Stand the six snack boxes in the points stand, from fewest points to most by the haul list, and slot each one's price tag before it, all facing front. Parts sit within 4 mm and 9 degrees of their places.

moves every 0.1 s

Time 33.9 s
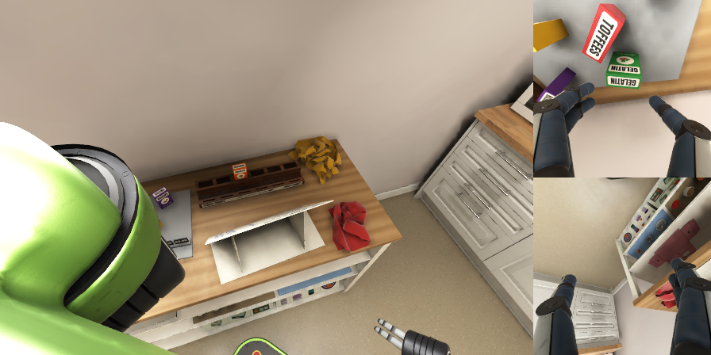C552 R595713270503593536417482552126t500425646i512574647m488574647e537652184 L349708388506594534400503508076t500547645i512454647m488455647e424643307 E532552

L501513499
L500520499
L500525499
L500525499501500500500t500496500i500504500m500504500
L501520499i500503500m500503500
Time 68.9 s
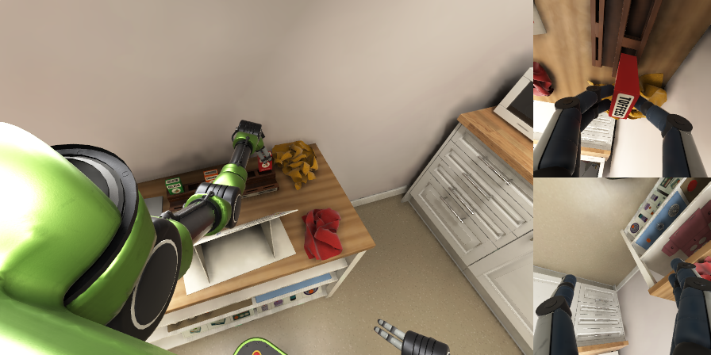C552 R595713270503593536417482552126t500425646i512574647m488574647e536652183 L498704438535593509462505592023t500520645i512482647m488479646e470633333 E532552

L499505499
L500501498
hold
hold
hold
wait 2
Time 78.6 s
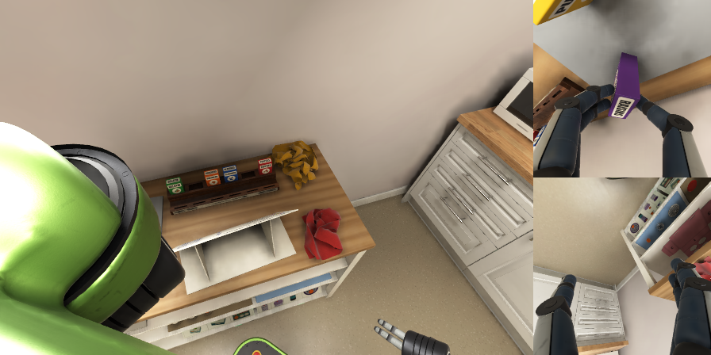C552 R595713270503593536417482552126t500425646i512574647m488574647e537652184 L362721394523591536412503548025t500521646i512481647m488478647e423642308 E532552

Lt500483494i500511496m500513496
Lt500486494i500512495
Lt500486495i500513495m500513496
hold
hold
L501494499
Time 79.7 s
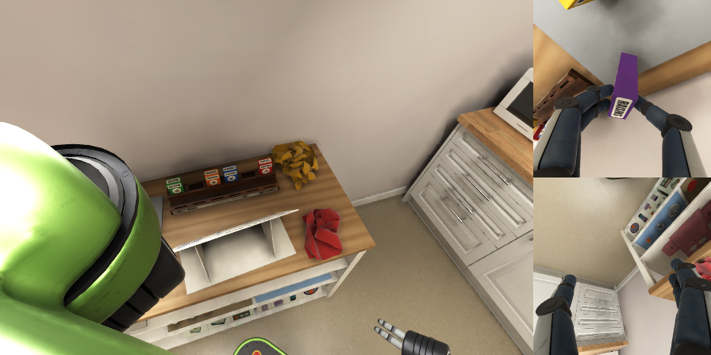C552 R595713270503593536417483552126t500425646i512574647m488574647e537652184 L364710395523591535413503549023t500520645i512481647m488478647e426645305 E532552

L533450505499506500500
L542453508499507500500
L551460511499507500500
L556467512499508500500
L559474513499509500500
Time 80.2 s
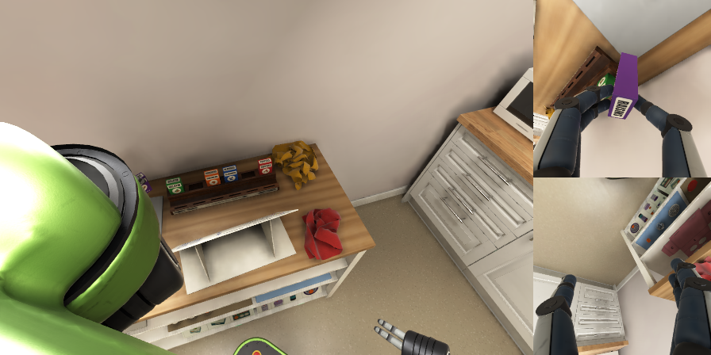C552 R595713270503593536417483552126t500425646i512574647m488574647e537652184 L382691399525591532418503557023t500520645i512481646m488478647e435649303 E532552

L562479512499509499500
L563484513500509499500
L564487513500509499500
L564488513500510499500
L564489513499510499500
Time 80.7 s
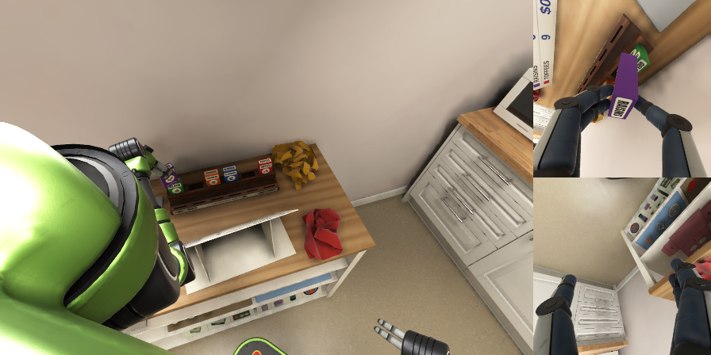C552 R595713270503593536417483552126t500425646i512574647m488574647e537652184 L409684405529592527426503568023t500520645i512481646m488478647e444651302 E532552

L563489515499510499500
L563489516500510499500
L563489517500510499500
L562490518500510499500
L562489520500510499500
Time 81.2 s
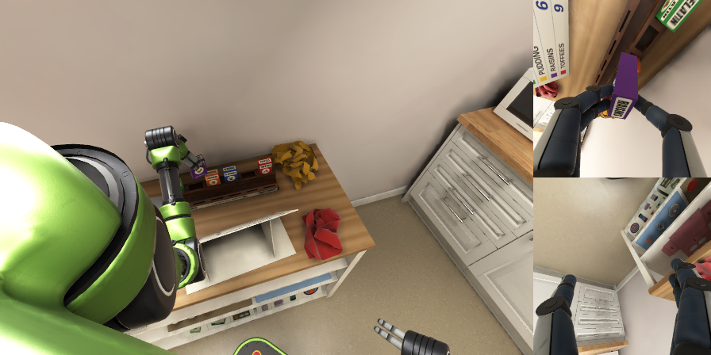C552 R595713270503593536417483552126t500425646i512574647m488574647e537652184 L437680412534592522437505578023t500520645i512481646m488478647e450651305 E532552

L561490522500510499500
L560489525500510499500t500487496
L557490528501509499500
L553495529501508498500
L549503529501507498500
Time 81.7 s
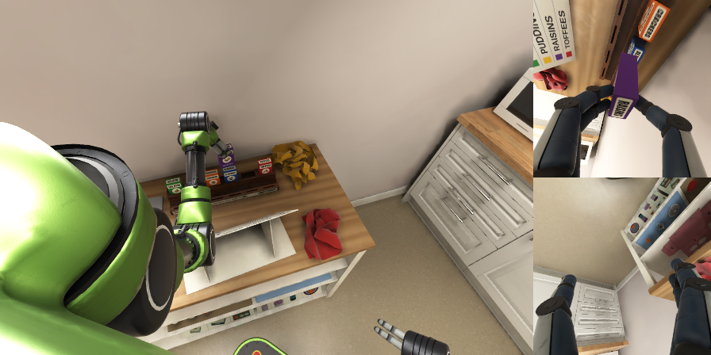C552 R595713270503593536417482552126t500425646i512574647m488574647e536652184 L463677423537591517449505586023t500520645i512482646m488478647e456647315 E532552

L542516526501507498500
L535529522501506499500
L525543516501506499500
L518551511501505499500
L509551506501505499500
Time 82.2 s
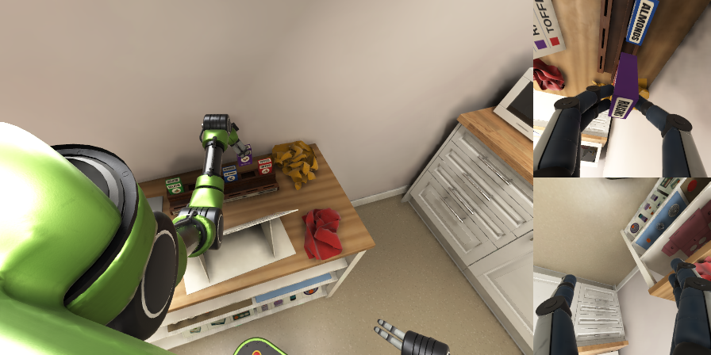C552 R595713270503593536417482552126t500425646i512574647m488574647e536652184 L477691433541590513458506591023t500520645i512482646m488478647e460642323 E532552

L505545502
L501533500501502500500
L500522498
hold
L500504498
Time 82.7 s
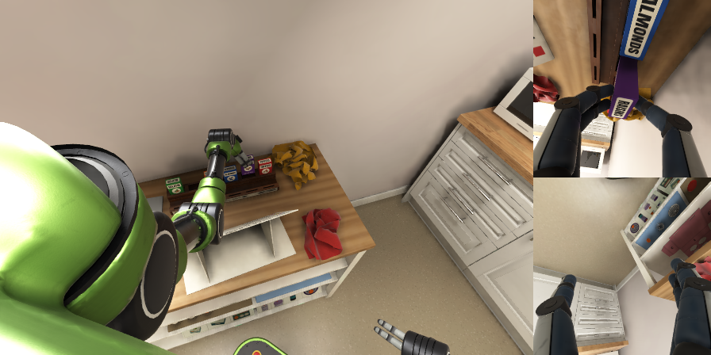C552 R595713270503593536417482552126t500425646i512574647m488574647e536652184 L479705434542590512461506592023t500520645i512482646m488478647e460641325 E532552

hold
hold
hold
L499501498
L499503497501500499500
L499506497
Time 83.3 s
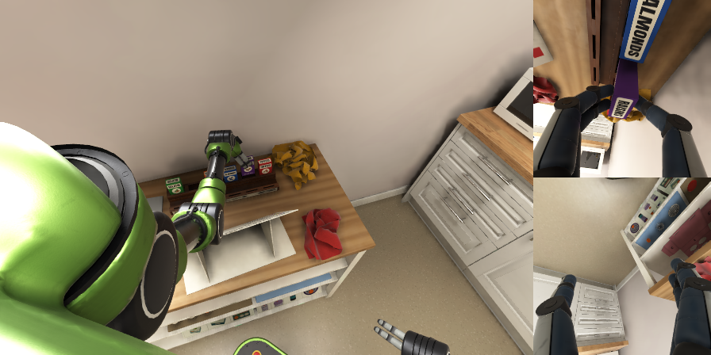C552 R595713270503593536417482552126t500425646i512574647m488574647e536652184 L479706433542590512461505592023t500520645i512482646m488478647e460641325 E532552

L500506497502500499500
L500507498
L500508498
L500509498
L500510499
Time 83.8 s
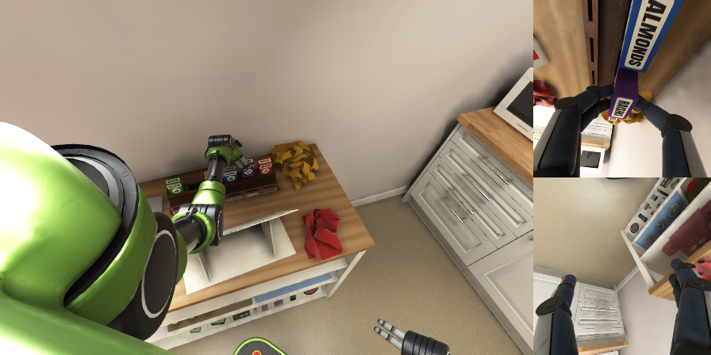C552 R595713270503593536417482552126t500425646i512574647m488574647e536652184 L478710433543589514461504592023t500520645i512482646m488478647e460641324 E532552

L500511499
L500510499
L500508498
L500505499
hold
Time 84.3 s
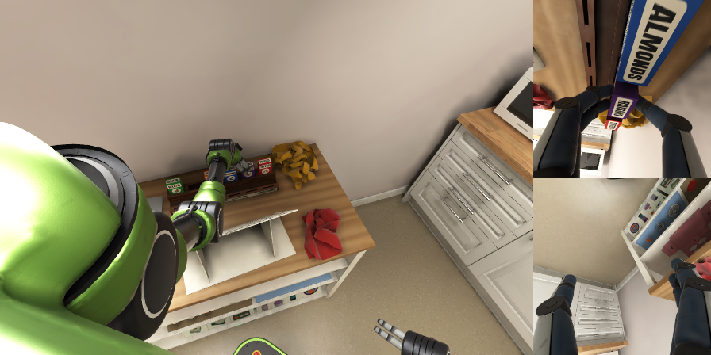C552 R595713270503593536417482552126t500425646i512574647m488574647e536652184 L478714433543589514461505592023t500520645i512482646m488478647e460640326 E532552

L500500499
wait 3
Lt500490497i500510497m500510497
Lt500497499i500503499m500503499
Lt500501500i500499500m500499500
Lt500502500i500498500m500498500
Lt500503500i500497500m500497500
Lt500504500i500496500m500496500
Lt500505500i500494500
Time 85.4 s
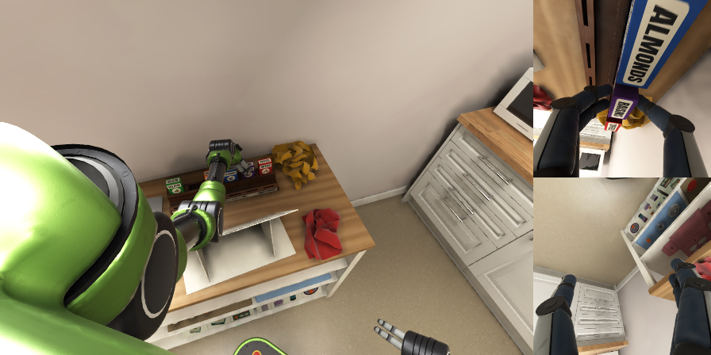C552 R595713270503593536417482552126t500425646i512574647m488574647e536652184 L478715433543589514461504592030t500524645i512478647m488475647e460640326 E532552

Lm500499500
Lt500502500
hold
hold
L500494499
L500488498
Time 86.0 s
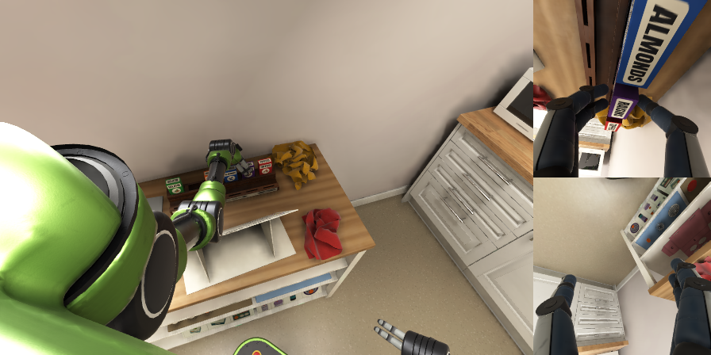C552 R595713270503593536417482552126t500425646i512574647m488574647e536652184 L478715433543589514461504592037t500527645i512474647m488474647e460640326 E532552

L500479498
L498472496
L490471493499498500500
L480473487497496501500t500504500i500496500m500496500
L467480480495490502500t500506500i500494500m500494500
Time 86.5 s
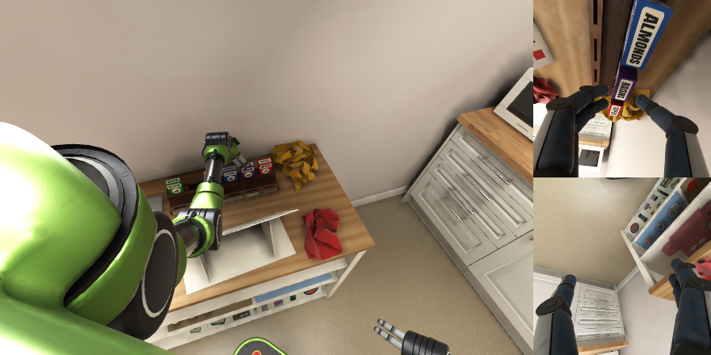C552 R595713270503593536417482552126t500425646i512574647m488574647e536652184 L475704431542590514459505591038t500528645i512473647m488473647e459643322 E532552

L456486473492484504500
L449493469490477505500
L446497467489472507500
L445500466488468507500
L445502466488465508500
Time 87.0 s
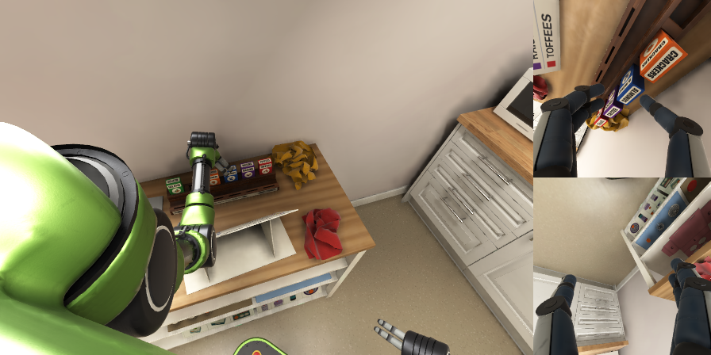C552 R595713270503593536417482552126t500425646i512574647m488574647e536652184 L454701419530594513431512571048t500533645i512468647m488468647e456648313 E532552

L445502467489462509500
L445503467490459510500
L445503467491457511500
L445503467492456511500
L446503467494455511500
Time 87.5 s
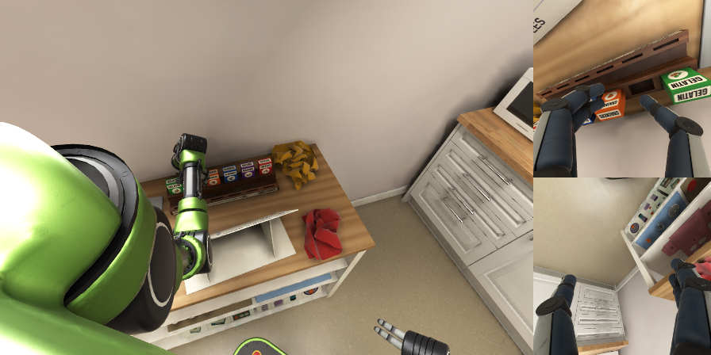C552 R595713270503593536417482552126t500425646i512574647m488574647e536652184 L429703405509599512402507516049t500533645i512468647m488468647e453649310 E532552

L446502468497455511500
L446503468499455512500
L446503468501455512500
L446503467503455512500
L446503467505456512500
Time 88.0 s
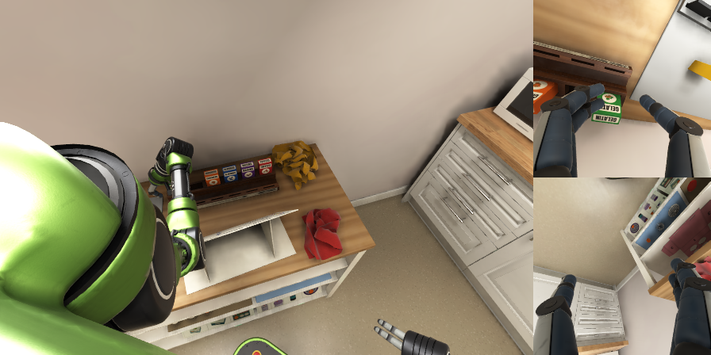C552 R595713270503593536417482552126t500425646i512574647m488574647e536652184 L405704392486599510414492450049t500533645i512468647m488468647e449648311 E532552

L446503466507458512500
L445503466508459512500
L445503466510462512500
L445503466511464511500
L446503466511468510500
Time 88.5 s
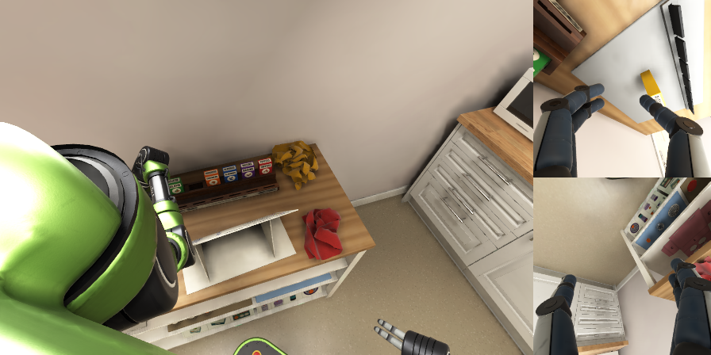C552 R595713270503593536417482552126t500425646i512574647m488574647e537652184 L380706378464593507460491409049t500533645i512468647m488468647e442647311 E532552

L447503468510472509500
L454502471509478507500
L461502476507484506500
L472500482505489504500
L482500488503493502500
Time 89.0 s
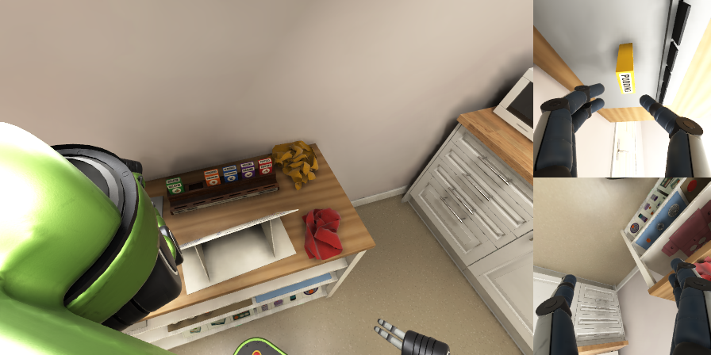C552 R595713270503593536417482552126t500425646i512574647m488574647e537652184 L361708366453588505491501400049t500533645i512468647m488468647e435646309 E532552

L491499493502497501500
hold
hold
hold
L501501499
L501504500
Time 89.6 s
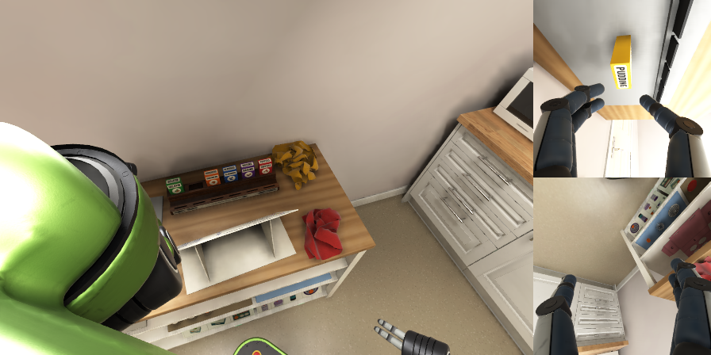C552 R595713270503593536417482552126t500425646i512574647m488574647e537652184 L358708365452587505494503400049t500533645i512468647m488468647e434646309 E532552

L501509501
L500513501501499500500
L501519500
L501523499
L501523498
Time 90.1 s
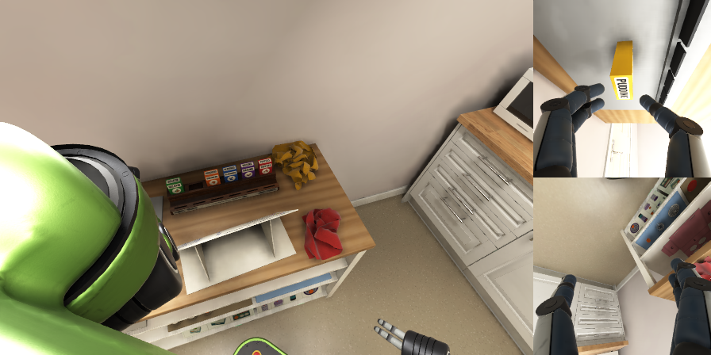C552 R595713270503593536417482552126t500425646i512574647m488574647e537652184 L358715366452587505495503400049t500533645i512468647m488468647e433645311 E532552

L500519499t500497500i500504500m500504500
L500514499i500503500
L501509499i500503500m500503500
L501504498t500496499i500504499m500504499
Lt500490498i500508498m500508498
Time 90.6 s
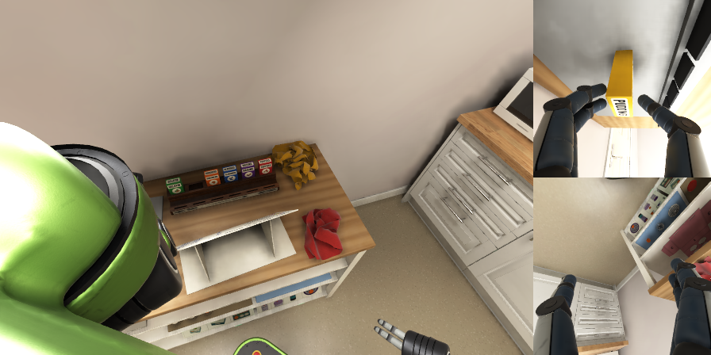C552 R595713270503593536417482552126t500425646i512574647m488574647e537652184 L358721366452587505495503400042t500530645i512471646m488471647e432644312 E532552

Lt500500501i500501500m500499500
Lt500497501i500504501m500504501
Lt500497501m500503501
Li500504500
Lt500495500i500505500m500505500
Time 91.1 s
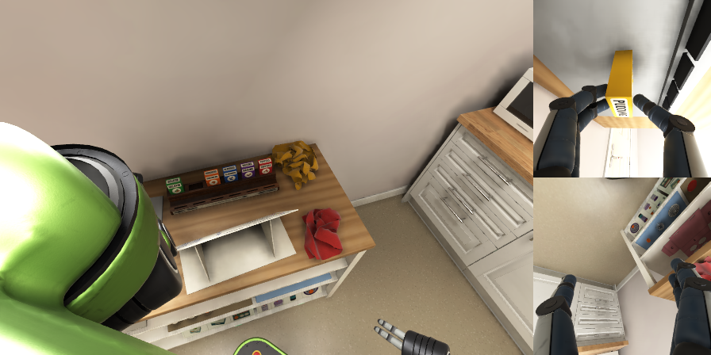C552 R595713270503593536417482552126t500425646i512574647m488574647e537652184 L358721366452587506495503400029t500523645i512477647m488477647e432644312 E532552

Lt500495500i500505500m500505500
Lt500501500i500500499m500505500
Lt500501500i500499500m500505500
Lt500495499i500504499m500503499
Lt500488496i500509498m500505498
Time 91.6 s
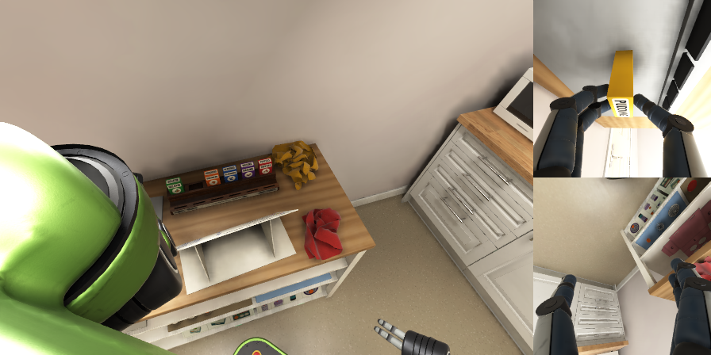C552 R595713270503593536417482552126t500425646i512574647m488574647e537652184 L358721366452587506495503400026t500523646i512478647m488482647e432644312 E532552

Lt500483494i500513496m500509496
Lt500484494m500511496
L500499499i500513496
hold
hold
L500494499
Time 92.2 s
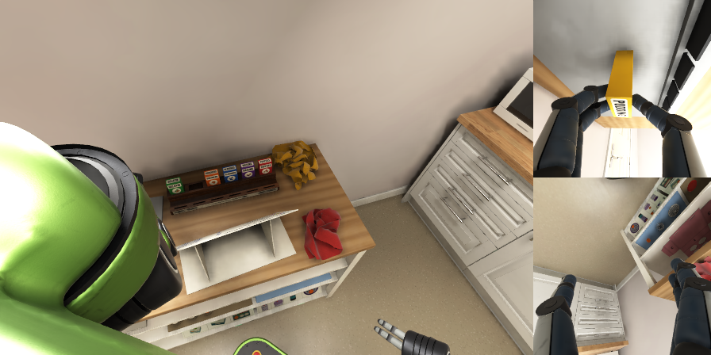C552 R595713270503593536417482552126t500425646i512574647m488574647e537652184 L358721366452587505495503400023t500520645i512479646m488482647e432644312 E532552

L501489499500499500500
L505484502502494501500
L510482506504487501500
L517486512507477501500
L523490517509468501500
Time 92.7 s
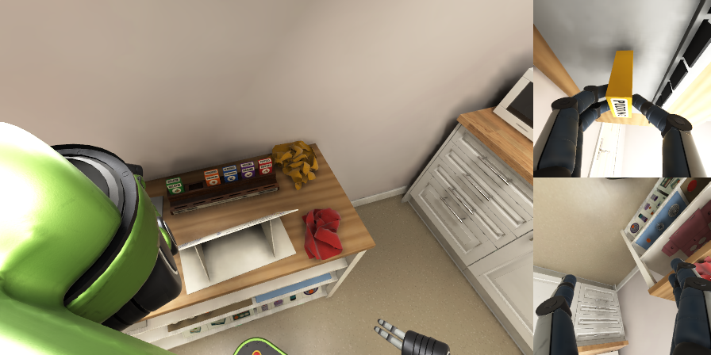C552 R595713270503593536417482552126t500425646i512574647m488574647e537652184 L362715369450587501513509401023t500520645i512479646m488482647e432643314 E532552

L530494521511461502500
L534495522511457502500
L538495522511454501500
L539493520510453500500
L540491519509453498500
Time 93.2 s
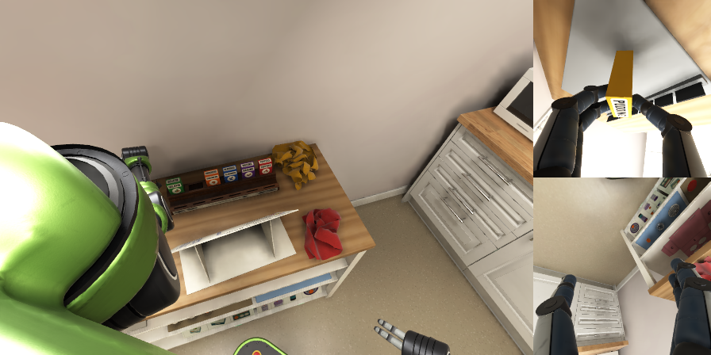C552 R595713270503593536417482552126t500425646i512574647m488574647e537652184 L377713378453586482570524433023t500520645i512479646m488482647e430634326 E532552

L541489518508452498500
L541488518507452497500
L541487518506452496500
L540486520505452495500
L540487520504452495500
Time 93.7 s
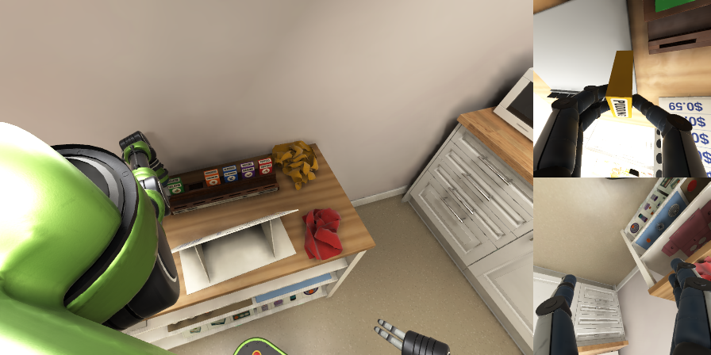C552 R595713270503593536417482552126t500425646i512574647m488574647e537652184 L396708386477590463597524498023t500520645i512479646m488482647e428628332 E532552

L539487521503452494500
L538489521503452493500
L536489522502451493500
L536490523501451492500
L534490525500452492500
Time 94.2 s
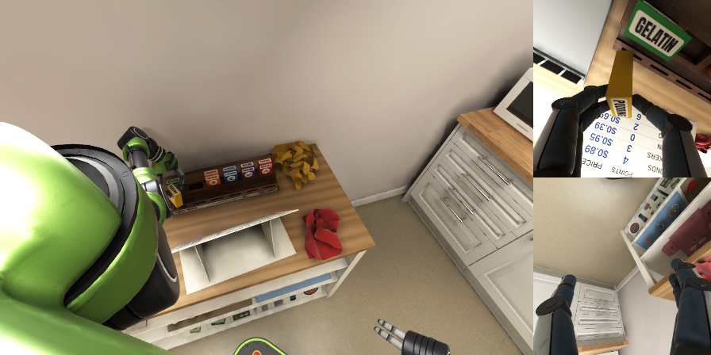C552 R595713270503593536417482552126t500425646i512574647m488574647e537652184 L413704396514591461575515564023t500520645i512479646m488482647e429629331 E532552

L532490526500452491500
L527491529501452491500
L521492532502452492500
L512494534503455494500
L505496533504459496500
